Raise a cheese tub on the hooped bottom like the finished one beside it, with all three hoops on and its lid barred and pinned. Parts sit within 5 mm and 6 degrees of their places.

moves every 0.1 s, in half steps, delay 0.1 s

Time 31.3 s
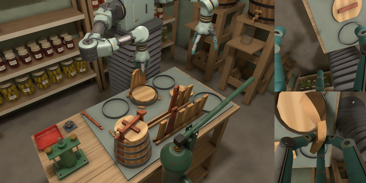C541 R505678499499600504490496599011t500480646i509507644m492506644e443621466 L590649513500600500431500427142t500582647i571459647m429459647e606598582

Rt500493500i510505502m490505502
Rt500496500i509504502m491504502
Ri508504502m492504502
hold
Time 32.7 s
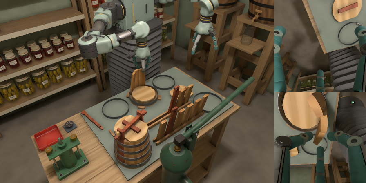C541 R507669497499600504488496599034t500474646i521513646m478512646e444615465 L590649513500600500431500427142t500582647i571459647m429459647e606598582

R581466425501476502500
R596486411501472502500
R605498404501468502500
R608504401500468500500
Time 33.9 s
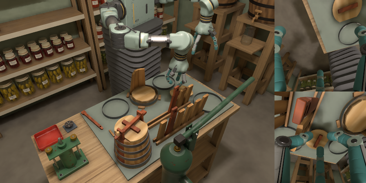C541 R552668455496600507446492583034t500474646i521513646m478512646e486607469 L590649513500600500431500427142t500582647i571459647m429459647e606598582

R536500469
hold
hold
hold
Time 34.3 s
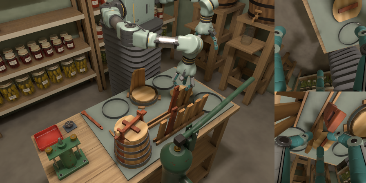C541 R557669451496600507442492581034t500474646i521513646m478512646e492607471 L591649513500600500431500427142t500582647i571459647m429459647e606598582

hold
hold
R498504504500498500500
R499514506
R498532507
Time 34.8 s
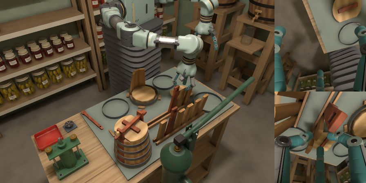C541 R557669450496600506442493581034t500474646i521513646m478512646e492607471 L591649513500600500431500427142t500582647i571459647m429459647e606598582

R496548508
R496554508
R495552507t500503500i497498500m503498500
R497538505t500511500i491494500m510494500
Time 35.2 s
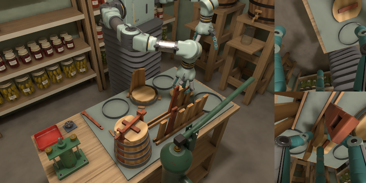C541 R557677451496600507441492580033t500475646i521512646m479512646e492612471 L590649513500600500431500427142t500582647i571459647m429459647e606598582

R497524505t500511500i491494500
Ri494496500m507496500
Rt500503499i495497498m504498498
Rt500506496i491495495m508495495
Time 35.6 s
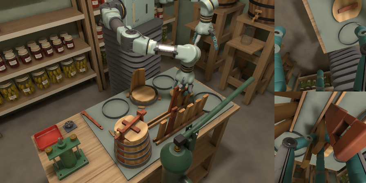C541 R556680451496600506441492580016t500484647i514508647m487508647e492614471 L590649513500600500431500427142t500582647i571459647m429459647e606598582

Rt500511494i487491492m513491492
Rm511492493
Rt500512495i492492495m509492495
Ri495492496m505492496
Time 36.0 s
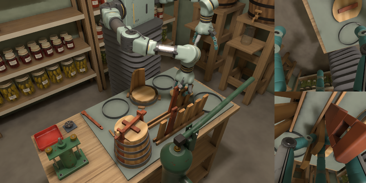C541 R556681451496600506441492580008t500483646i508507644m492507644e492614471 L590649513500600500431500427142t500582647i571459647m429459647e606598582

Ri496491496m504491496
Rt500512494
hold
Ri497490496m503490496
R498496504
hold
Ri498490497m502490497
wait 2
R498486504
R498472507t500514493i499490497m501490497
R493450513
R483432524501504502500
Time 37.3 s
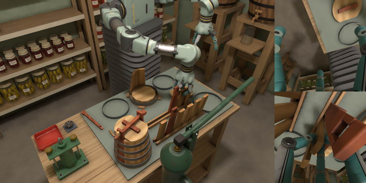C541 R556679451496600506441493580009t500483646i508506644m492506644e491612470 L590649513500600500431500427142t500582647i571459647m429459647e606598582

R466426545498514501500
R448430567498528501500
R433450589498548501500
R420470602498566501500
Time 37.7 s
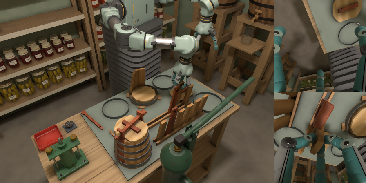C541 R552669458496600506448493585009t500483646i508506644m492506644e482607468 L591649513500600500431500427142t500582647i571459647m429459647e606598582

R415486608498582501500
R410496609498590501500i500490497m500490497
R414500607498590501500
R417502604498586501500
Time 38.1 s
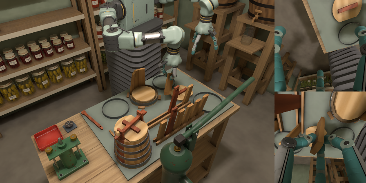C541 R541667471498600506479494598009t500483646i508506644m492506644e471609465 L590649513500600500431500427142t500582647i571459647m429459647e606598582

R420502599498578501500
R422504595500570500500
R419506587501556502500
R420510576503542500500
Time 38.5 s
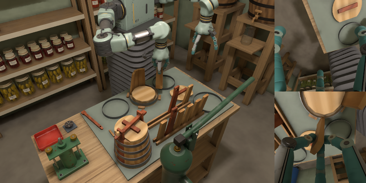C541 R528667486500600505522495598009t500483646i508506644m492506644e461614464 L590649513500600500431500427142t500582647i571459647m429459647e606598582

R429512559501526502500
R444510542500516500500
R467506526
hold
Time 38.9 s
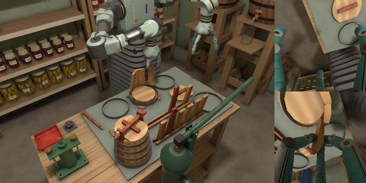C541 R517669496501600505539495592009t500483646i508506644m492506644e453618464 L590649513500600500431500427142t500582647i571459647m429459647e606598582

R493498508501500502500
R498498504
hold
hold
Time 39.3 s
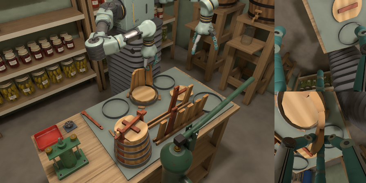C541 R515670497501600505540495591009t500483646i508506644m492506644e452619465 L590649513500600500431500427142t500582647i571459647m429459647e606598582

hold
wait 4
R499500506499500498500
R498502507498502497500
R495508507496502498500
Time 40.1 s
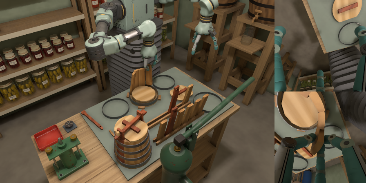C541 R515670497501600505540494591009t500483646i508506644m492506644e452619465 L590649513500600500431500427142t500582647i571459647m429459647e606598582

R493514508496502498500
R493522508
R495526507
R498528504497500500500
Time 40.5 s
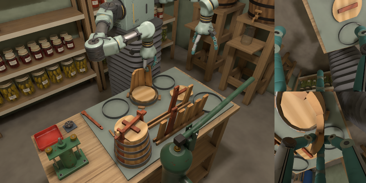C541 R514673498502600504541496591009t500483646i508506644m492506644e451620465 L590649513500600500431500427142t500582647i571459647m429459647e606598582

R500528503
R500524503
R500518503t500512494i500493498m500493498
R500510503t500504498i500498499m500498499
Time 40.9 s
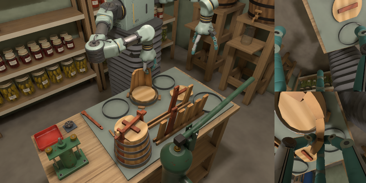C541 R514678498502600503541496591009t500483646i508506644m492506644e451623465 L590649513500600500431500427142t500582647i571459647m429459647e606598582

Rt500499500i501500500m499500500
R500500503t500498500i502501500m498501500
Rt500497500i503501500m497501500
Rt500496499i505502500m496502500
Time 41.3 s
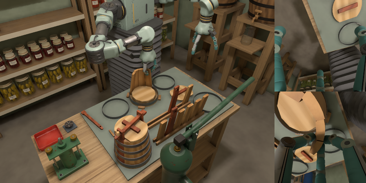C541 R514678498502600503541496591013t500480647i510507644m491507644e450624465 L590649513500600500431500427142t500582647i571459647m429459647e606598582

Rt500493500i510505502m490505502
Rt500496500i510505502m490505502
hold
Rm495502501
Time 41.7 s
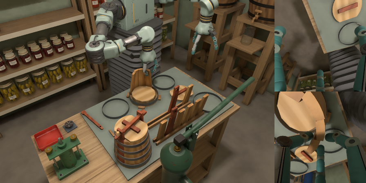C541 R514679498502600503541496591029t500474646i518511646m482511646e450624465 L590649513500600500431500427142t500582647i571459647m429459647e606598582

hold
Ri502500500
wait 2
R500484503
R500466503
R502434499500498500500
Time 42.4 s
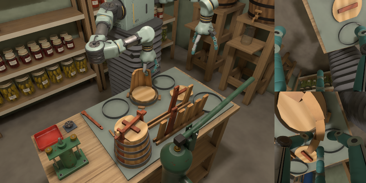C541 R514678498502600503541496591034t500475647i522512646m479513646e450624465 L590649513500600500431500427142t500582647i571459647m429459647e606598582

R504406492500492500500
R513388474500480500500
R524384456500466500500
R541396432501452502500
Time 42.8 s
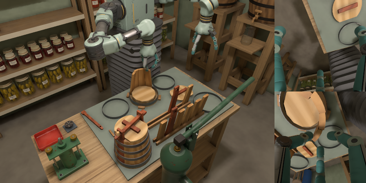C541 R515667497502600503538496592034t500475647i522512646m479513646e451617464 L590649513500600500431500427142t500582647i571459647m429459647e606598582

R554414411501440502500
R564438393501434502500
R571458383501430502500
R573476376500430500500
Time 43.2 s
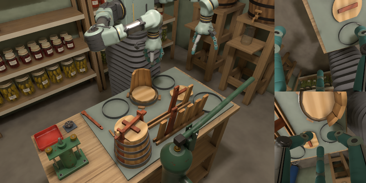C541 R522653485500600504512496599034t500475647i522512646m479513646e455606464 L590649513500600500431500427142t500582647i571459647m429459647e606598582

R576486374500432500500
R575496372500432500500
R575504372500434500500
R573514376500438500500
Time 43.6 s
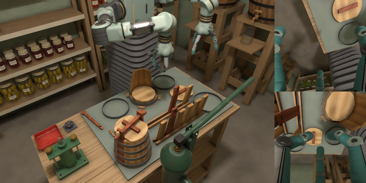C541 R533651465498600506477494597034t500475647i522512646m479513646e464600465 L590649513500600500431500427142t500582647i571459647m429459647e606598582

R569522384502444499500
R555522405500456500500
R539520431500466500500
R523514461
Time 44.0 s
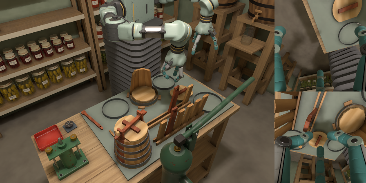C541 R544653447496600507449492586034t500475647i522512646m479513646e479598468 L590649513500600500431500427142t500582647i571459647m429459647e606598582

hold
hold
hold
hold
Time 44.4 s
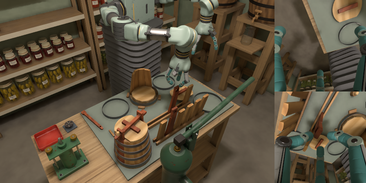C541 R546655442496600506442492581034t500475647i522512646m479513646e485598469 L590649513500600500431500427142t500582647i571459647m429459647e606598582

hold
R500506503
R500518503
R498540504
R497560505
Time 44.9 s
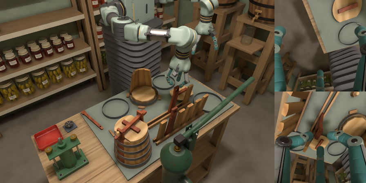C541 R547657441496600506442492581034t500475647i522512646m479512646e485600469 L590649513500600500431500427142t500582647i571459647m429459647e606598582

R495578509503500500500
R495588509
R494588512
R496580511500500500500t500504500i497499500m503498500
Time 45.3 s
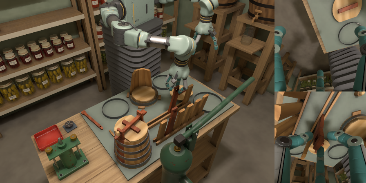C541 R546669442495600507442491581034t500475647i522512646m479512646e484607468 L590649513500600500431500427142t500582647i571459647m429459647e606598582

R497560510t500512500i490495500m510494500
R498538507t500512500
R498518507t500505500i493496500m504498500
Rt500503498i496497498m505497497
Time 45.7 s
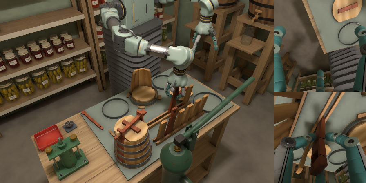C541 R546678443495600507442491581018t500484647i516509647m485509647e484612468 L590649513500600500431500427142t500582647i571459647m429459647e606598582

R498502504t500508495i492494495m509494494
Rt500512493i489492492m513491492
Rt500512494m510492493
Ri492492495m508491495
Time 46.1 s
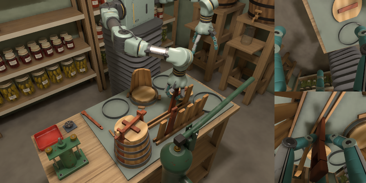C541 R546679443495600507442491581012t500485646i511508645m490508644e484612468 L590649513500600500431500427142t500582647i571459647m429459647e606598582

Ri495492497m506491496
Rt500511495i497491497
Rm504490496
hold
R498490504
R498480504
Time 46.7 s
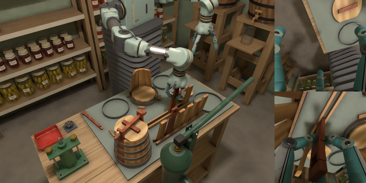C541 R546679443495600507442491581009t500484646i508507644m492507644e484612468 L590649513500600500431500427142t500582647i571459647m429459647e606598582

R495462509t500512494i498491497m503490496
R491438517499502498500
R479426535497512500500
R468426553498526501500
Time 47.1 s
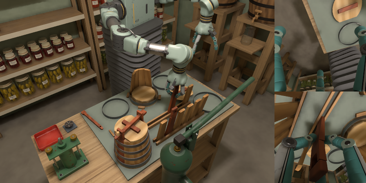C541 R545674444496600507442492581009t500484646i509507644m492507644e483610468 L590649513500600500431500427142t500582647i571459647m429459647e606598582

R461442569498546501500t500513493i499491497m502489496
R458462576497566502500e440502489
R462480578496582501500e446522489
R466492576496592501500i500491498m501490497e453530492
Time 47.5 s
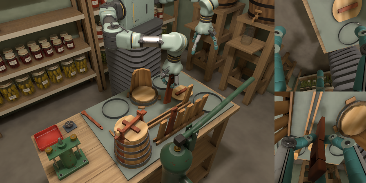C541 R540666453497600506462493592009t500483646i509506644m492506644e473606466 L590649513500600500431500427142t500582647i571459647m429459647e606598582

R469496573496596501500
R470498572498598501500
R472500571498596501500
R471500569498592501500
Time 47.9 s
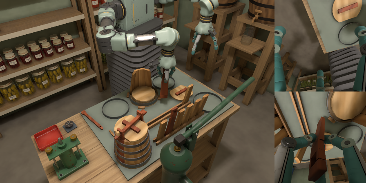C541 R535665464499600505511495599010t500483646i509506644m492506644e466610464 L590649513500600500431500427142t500582647i571459647m429459647e606598582

R474500567497588500500
R474500564499584498500
R473502565499578498500
R472502568500570497500
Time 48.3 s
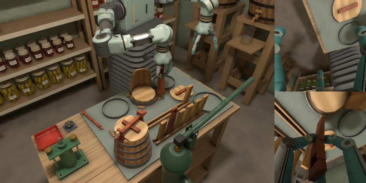C541 R531666473502600503553496584010t500483646i509506644m492506644e461614464 L590649513500600500431500427142t500582647i571459647m429459647e606598582

R466504573502560499500
R462508578500548497500t500515493
R460510575502534499500
R464512564500522500500
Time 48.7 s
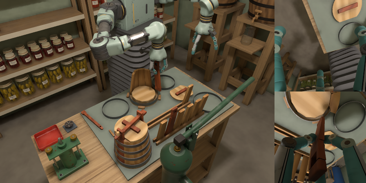C541 R526667484504600503577495564010t500483646i509506644m491506644e457619464 L590649513500600500431500427142t500582647i571459647m429459647e606598582

R473508547
R484504528
hold
hold
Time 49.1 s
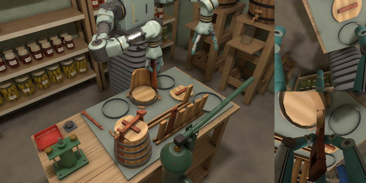C541 R522669490504600502581495558010t500483646i509506644m491506644e455622465 L590649513500600500431500427142t500582647i571459647m429459647e606598582

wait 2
R497498505
R496500508500502500500
R495506509
R493512511501504502500
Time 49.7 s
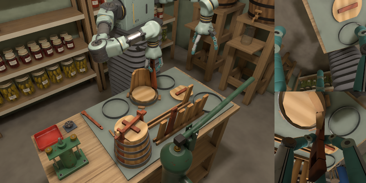C541 R522669491504600503581495558010t500483646i509506644m491506644e455622465 L590649513500600500431500427142t500582647i571459647m429459647e606598582

R495518509
R496524508
R499526506498500501500
R498528504
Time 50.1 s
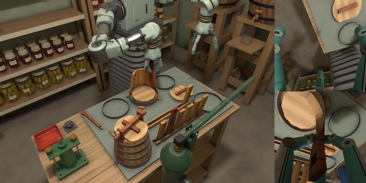C541 R521672492503600503582495557010t500483646i509506644m491506644e455624465 L590649513500600500431500427142t500582647i571459647m429459647e606598582

R500524503
R500518503t500512494i500493498m501493498
R500510503t500504498i500498499m500497499
Rt500499500i501500500m499500500
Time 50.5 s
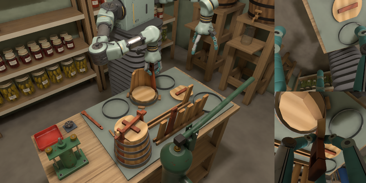C541 R521676492503600503582496557010t500483646i509506644m491506644e454626466 L590649513500600500431500427142t500582647i571459647m429459647e606598582

Rt500498500i502501500m498501500
Rt500497500i503502500m497502500
Rt500496499i504502500m496502500
Rt500493500i509504502m491504502
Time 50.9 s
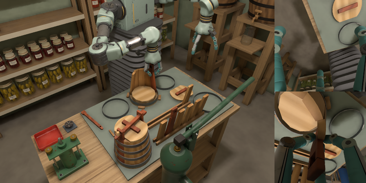C541 R521677492503600503582496557014t500480647i511507644m490508644e454627466 L590649513500600500431500427142t500582647i571459647m429459647e606598582

Rt500496500i509504502m491504502
Rm492503502
Ri504502501m495502501
hold
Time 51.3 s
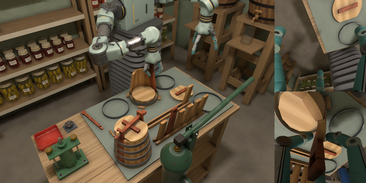C541 R521677492503600503582496557031t500475646i520512646m481512646e454627466 L590649513500600500431500427142t500582647i571459647m429459647e606598582

hold
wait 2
R500484503
R500468503
R498436501i501500500
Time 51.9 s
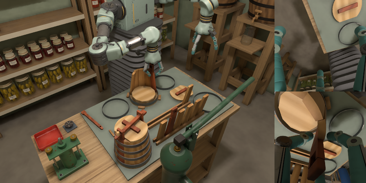C541 R521676492503600503582496557033t500475646i521512646m479512646e454627466 L590649513500600500431500427142t500582647i571459647m429459647e606598582

R498408501
R497386500
R498374497500494500500
R502368486500482500500
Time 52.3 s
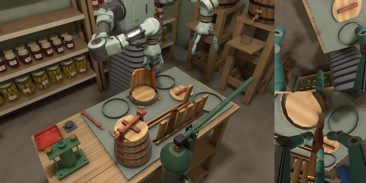C541 R521664492503600502582496557033t500475646i522512646m479512646e455620465 L590649513500600500431500427142t500582647i571459647m429459647e606598582

R506368472500468500500
R515372455500450503500
R527378440500436503500
R544390430500424500500
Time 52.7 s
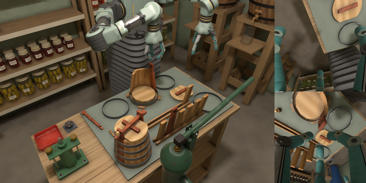C541 R522644487502600503571496570033t500475646i522512646m479512646e456607464 L590649513500600500431500427142t500582647i571459647m429459647e606598582

R560406422500416500500
R581430418500412500500
R595452417499412498500
R606476418499414498500
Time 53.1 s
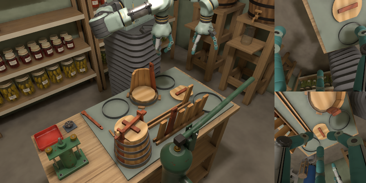C541 R531631475500600504536496593033t500475646i522512646m479512646e462593466 L590649513500600500431500427142t500582647i571459647m429459647e606598582

R613498423500418497500
R612526432499420498500
R608552443500424500500
R596580460500430500500
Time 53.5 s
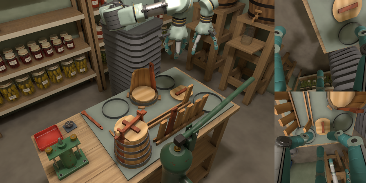C541 R550632462499600505489495599033t500475646i522512646m479512646e482586471 L590649513500600500431500427142t500582647i571459647m429459647e606598582

R581604474502438499500
R568620489502446499500
R557630498502452499500
R549632504502458499500
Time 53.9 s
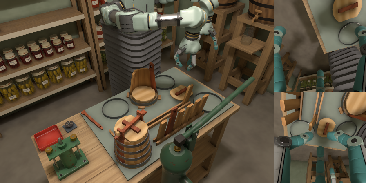C541 R560646458497600506462493592033t500475646i522512646m479512646e492592473 L591649513500600500431500427142t500582647i571459647m429459647e606598582

R542626508502462499500
R532604508502470499500
R523576507500476500500
R515544506
